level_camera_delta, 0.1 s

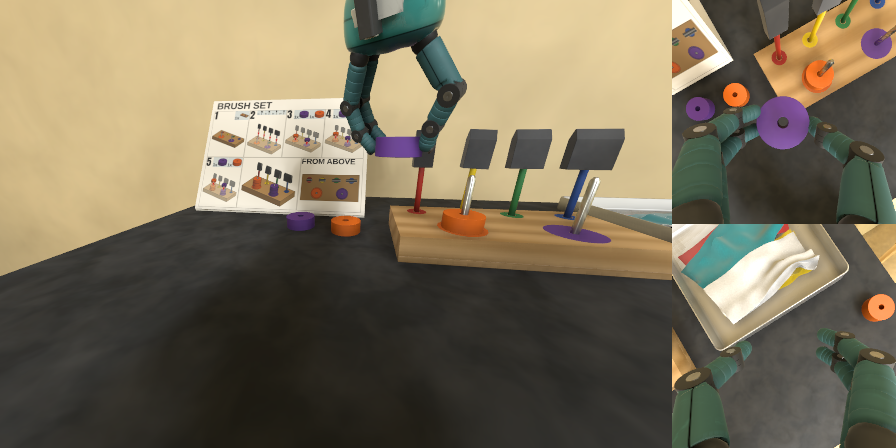R 632 13 156, 26 90 35, 80 1 -61, 73, tips 0 -45 146, 12 44 147, -12 44 147. L 75 -5 285, 25 91 34, 76 3 -65, 48, tips 0 32 145, 12 -33 146, -12 -33 146. Base. Head 0 20. Camera 161, 0 34 94, 100 0 0

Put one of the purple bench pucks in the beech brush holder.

R544510487500510500501t500499500i500500500m500500500 L541499491500507499485t500485496i500512498m500514497 B500500500
